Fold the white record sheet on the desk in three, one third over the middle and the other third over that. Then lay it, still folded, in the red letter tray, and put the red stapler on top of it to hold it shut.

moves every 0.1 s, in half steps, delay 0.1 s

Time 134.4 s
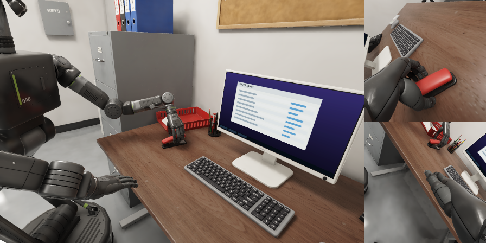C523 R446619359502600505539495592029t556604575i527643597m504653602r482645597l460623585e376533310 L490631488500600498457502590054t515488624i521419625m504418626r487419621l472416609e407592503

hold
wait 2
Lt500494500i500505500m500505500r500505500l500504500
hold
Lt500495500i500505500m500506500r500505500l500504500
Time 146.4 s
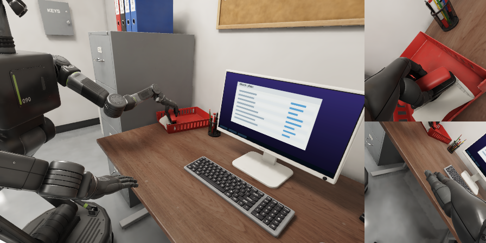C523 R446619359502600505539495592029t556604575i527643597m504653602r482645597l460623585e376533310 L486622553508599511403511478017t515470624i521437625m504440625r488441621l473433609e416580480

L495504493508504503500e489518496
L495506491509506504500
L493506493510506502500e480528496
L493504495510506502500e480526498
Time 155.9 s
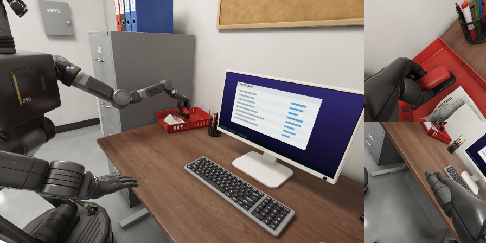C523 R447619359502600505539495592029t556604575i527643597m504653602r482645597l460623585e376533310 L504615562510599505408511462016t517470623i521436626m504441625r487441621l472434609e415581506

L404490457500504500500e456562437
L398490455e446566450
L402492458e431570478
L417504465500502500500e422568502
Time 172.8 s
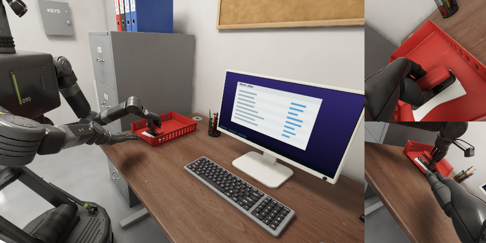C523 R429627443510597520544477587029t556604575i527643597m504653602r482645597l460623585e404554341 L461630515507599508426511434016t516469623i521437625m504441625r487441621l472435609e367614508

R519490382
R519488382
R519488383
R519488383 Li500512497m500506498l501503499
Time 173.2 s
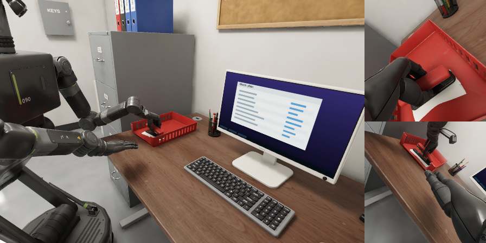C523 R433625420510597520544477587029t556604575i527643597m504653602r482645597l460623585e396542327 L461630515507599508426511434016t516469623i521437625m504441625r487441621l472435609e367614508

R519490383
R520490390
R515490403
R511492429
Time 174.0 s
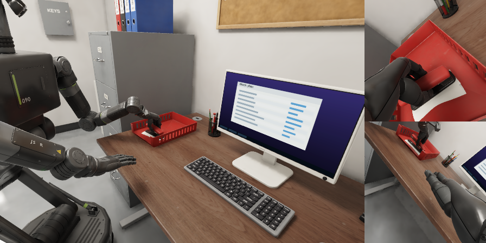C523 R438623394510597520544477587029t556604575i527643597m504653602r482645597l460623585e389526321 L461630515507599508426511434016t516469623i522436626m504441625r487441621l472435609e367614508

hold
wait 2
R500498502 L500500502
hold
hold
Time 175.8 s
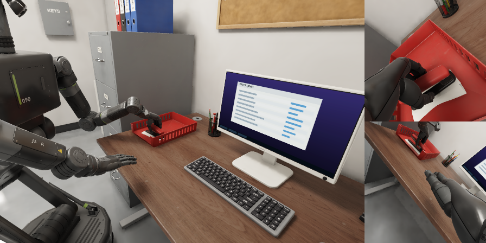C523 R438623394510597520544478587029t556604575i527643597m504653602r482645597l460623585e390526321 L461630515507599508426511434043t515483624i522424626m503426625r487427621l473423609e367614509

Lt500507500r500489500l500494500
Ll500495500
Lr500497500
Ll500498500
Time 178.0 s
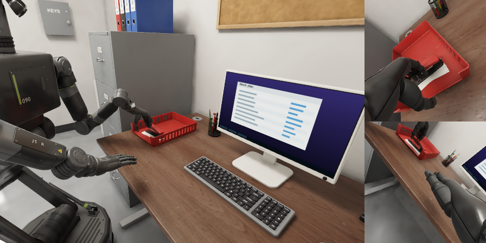C523 R438623394510597520544478587029t556604575i527643597m504653602r482645597l460623585e390526321 L441621495502600497425500434058t515490624i522417626m503417625r487416622l473414609e359617498

L443518457
L477506484495498503500
hold
hold
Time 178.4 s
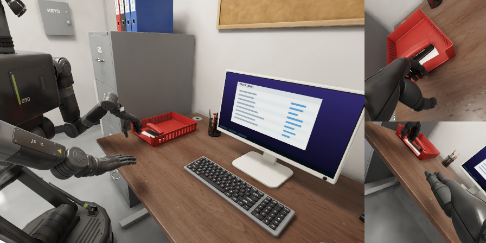C523 R438623394510597520544478587029t556604575i527643597m504653602r482645597l460623585e390526321 L434624489500600493426495432058t515490624i522417626m503417625r487416622l473414609e353618495

hold
L500498502
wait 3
L500498502
hold
hold
L499522508506496501500
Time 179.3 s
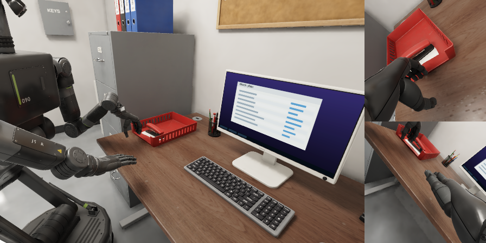C523 R438623394510597520544478587029t556604575i527643597m504653602r482645597l460623585e390526321 L434624489500600493426495433058t515490624i522417626m503417625r487416622l473414609e353618495

L497546516511490504500
L498562522515486507500
L502558525515486505500
L516538535509488504500
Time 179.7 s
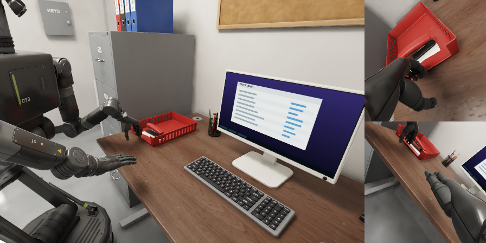C523 R438623394510597520544478587029t556604575i527643597m504653602r482645597l460623585e390526321 L434633493497600500431498427058t515490624i522417626m503417625r487416622l473414609e350618495

L530516548506492501500
L540500558502494500500m501499500e539496533
L542500560502496502500i499498499e544492559
L542498558502496502500e547488567
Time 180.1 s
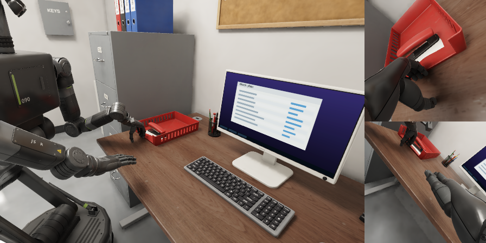C523 R438623394510597520544478587029t556604575i527643597m504653602r482645597l460623585e390526321 L440636502495600504435500424057t515490624i521418626m504417625r487416622l473414609e356618501

L540498558500494502500e542486550
L541498556500494500500
L541498554500496500500i500497500
L538498549502496500500
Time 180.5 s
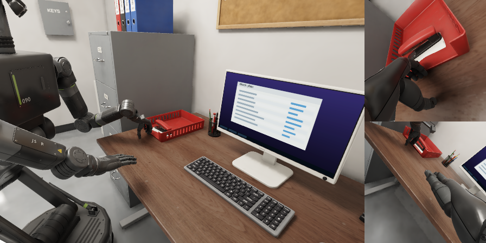C523 R438623394510597520544478587029t556604575i527643597m504653602r482645597l460623585e390526321 L448636513494600505438500422057t515490624i520418625m504417625r487416622l473414609e364615509

L533498542502496502500
L520500526i501496501
hold
hold
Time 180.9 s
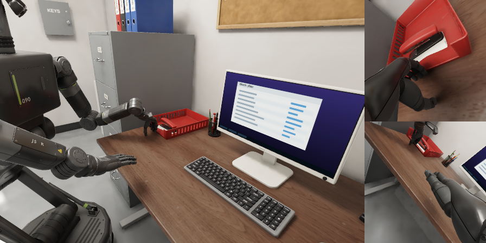C523 R438623394510597520544478587029t556604575i527643597m504653602r482645597l460623585e390526321 L453636520493600505440500420058t515490624i521417625m504417625r487416622l473414609e368614510

hold
hold
Li500501500
hold
Li500502500
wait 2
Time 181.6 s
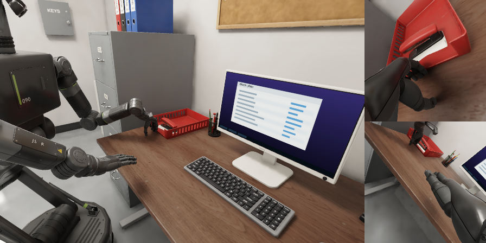C523 R438623394510597520544478587029t556604575i527643597m504653602r482645597l460623585e390526321 L453636520493600505440500420058t515490624i521416626m504417625r487416622l473414609e368614511

L514498515500496500500
L529498530502494502500
L540498540502492502500
L539498542504492503500
L538498539502492502500i500497499
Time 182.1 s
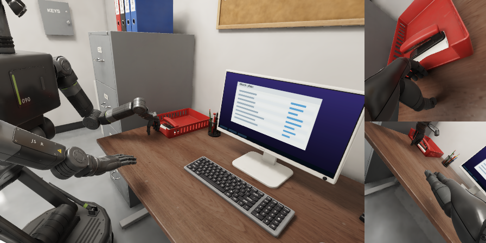C523 R438623394510597520544478587029t556604575i527643597m504653602r482645597l460623585e390526321 L459636526491599506443500418057t515490624i521419626m504417625r487416622l473414609e375611512

L532498536502494502500
L520498522i500496499
L508498512
Li500496500
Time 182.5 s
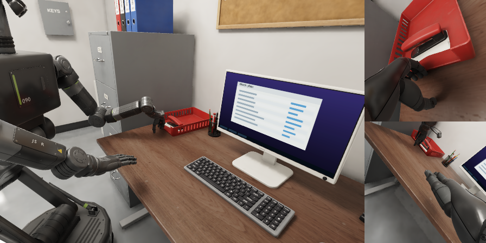C523 R438623394510597520544478587029t556604575i527643597m504653602r482645597l460623585e390526321 L464636531489599506446499416057t515490624i521418625m504417625r487416622l473414609e380609512

hold
hold
L487482492i500498501
L475464479
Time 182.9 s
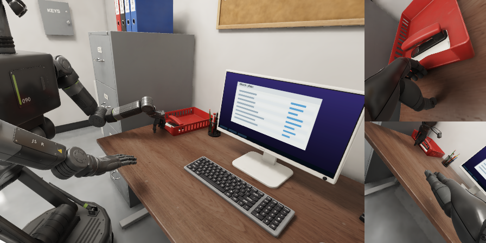C523 R438623394510597520544478587029t556604575i527643597m504653602r482645597l460623585e390526321 L464636532490599506446500416059t515490624i521415625m504417625r487416622l473414609e379609513

L469452466500504498500i500501500
L469450456503508496500i500503500
L470450440503516492500e480508498
L469448423506522489500
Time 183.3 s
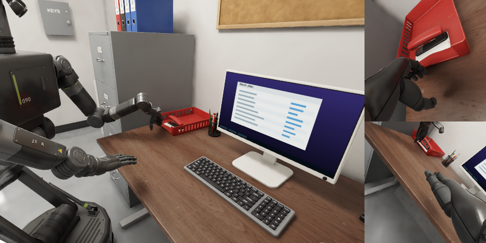C523 R438623394510597520544478587029t556604575i527643597m504653602r482645597l460623585e390526321 L460628526491599507444501417059t515490624i521415625m504417625r487416622l473414609e377610512

L469446413506528487500
L467446411506530487500
L469446413506530487500
L470448417506528489500
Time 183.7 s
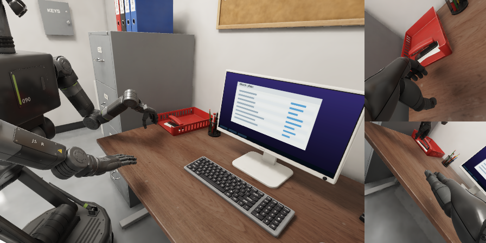C523 R438623394510597520544478587029t556604575i527643597m504653602r482645597l460623585e390526321 L453617508503599513429511431058t515490624i521417626m504417625r487416622l473414609e372613509

L476456429504524491500
L480464442504518491500
L488478465501510494500e502500498
L494490489500504498500
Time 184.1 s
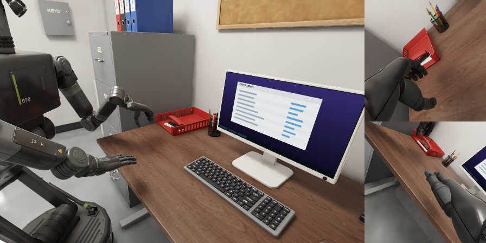C523 R438623394510597520544478587029t556604575i527643597m504653602r482645597l460623585e390526321 L449608494512598516420519442058t515490624i521417626m504417625r487416622l473414609e371614507

hold
L500500502
hold
hold
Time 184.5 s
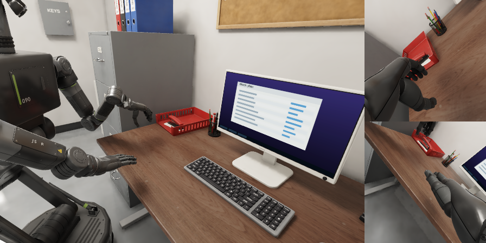C523 R438623394510597520544478587029t556604575i527643597m504653602r482645597l460623585e390526321 L449608494513598515420519443058t515490624i521417626m504417625r487416622l473414609e372613508

hold
hold
hold
hold
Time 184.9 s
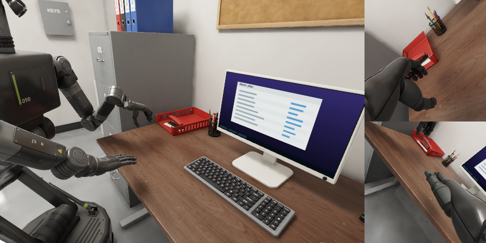C523 R438623394510597520544478587029t556604575i527643597m504653602r482645597l460623585e390526321 L449608494513598515420519443058t515490624i521417626m504417625r487416622l473414609e372613507

hold
hold
hold
hold
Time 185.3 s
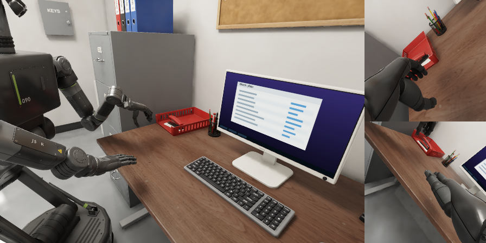C523 R438623394510597520544478587029t556604575i527643597m504653602r482645597l460623585e390526321 L449608494513598515420519443058t515490624i521417626m504417625r487416622l473414609e372613507

done
